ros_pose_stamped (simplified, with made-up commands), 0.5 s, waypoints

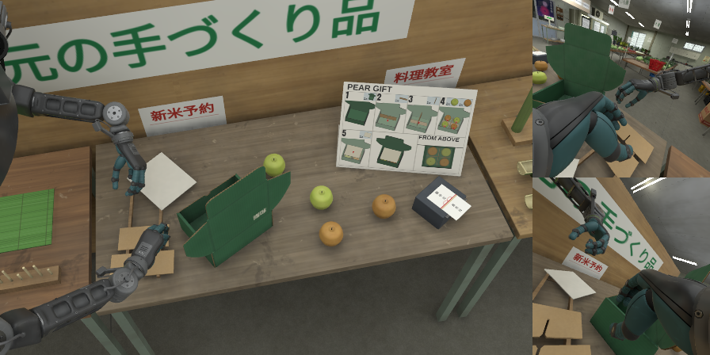R 330 -99 942, 28 47 -84, 47 70 55, 40, tips 15 19 124, 24 74 125, 6 74 125, -10 40 66. L 244 66 1003, -47 -58 -67, -79 61 2, 35, tips 15 -21 124, 24 -71 126, 6 -72 125, -10 -40 66. Base. Camera 551 -921 2349, 7 57 -82, 98 -18 -4
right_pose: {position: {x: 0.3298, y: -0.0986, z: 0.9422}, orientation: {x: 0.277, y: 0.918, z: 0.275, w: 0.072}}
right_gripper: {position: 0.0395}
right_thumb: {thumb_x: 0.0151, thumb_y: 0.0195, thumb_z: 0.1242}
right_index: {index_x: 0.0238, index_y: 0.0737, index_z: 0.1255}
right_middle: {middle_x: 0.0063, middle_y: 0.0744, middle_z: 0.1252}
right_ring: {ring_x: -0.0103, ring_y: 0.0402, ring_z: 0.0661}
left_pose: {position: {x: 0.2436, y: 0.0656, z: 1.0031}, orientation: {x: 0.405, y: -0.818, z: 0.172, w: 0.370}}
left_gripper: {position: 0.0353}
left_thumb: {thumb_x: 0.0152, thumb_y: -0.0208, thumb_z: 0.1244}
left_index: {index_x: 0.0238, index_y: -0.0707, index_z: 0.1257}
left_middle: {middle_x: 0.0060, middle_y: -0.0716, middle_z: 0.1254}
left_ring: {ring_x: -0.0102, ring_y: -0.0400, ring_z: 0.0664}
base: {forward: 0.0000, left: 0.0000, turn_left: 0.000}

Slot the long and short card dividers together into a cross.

right_pose: {position: {x: 0.3456, y: -0.0892, z: 0.8882}, orientation: {x: 0.236, y: 0.903, z: 0.346, w: 0.097}}
right_gripper: {position: 0.0403}
right_thumb: {thumb_x: 0.0152, thumb_y: 0.0189, thumb_z: 0.1244}
right_index: {index_x: 0.0238, index_y: 0.0740, index_z: 0.1257}
right_middle: {middle_x: 0.0060, middle_y: 0.0746, middle_z: 0.1254}
right_ring: {ring_x: -0.0103, ring_y: 0.0402, ring_z: 0.0662}
left_pose: {position: {x: 0.2473, y: 0.0294, z: 0.9731}, orientation: {x: 0.430, y: -0.691, z: 0.077, w: 0.576}}
left_gripper: {position: 0.0261}
left_thumb: {thumb_x: 0.0147, thumb_y: -0.0232, thumb_z: 0.1248}
left_index: {index_x: 0.0238, index_y: -0.0700, index_z: 0.1257}
left_middle: {middle_x: 0.0060, middle_y: -0.0704, middle_z: 0.1254}
left_ring: {ring_x: -0.0095, ring_y: -0.0403, ring_z: 0.0663}
base: {forward: 0.0000, left: 0.0001, turn_left: 0.000}
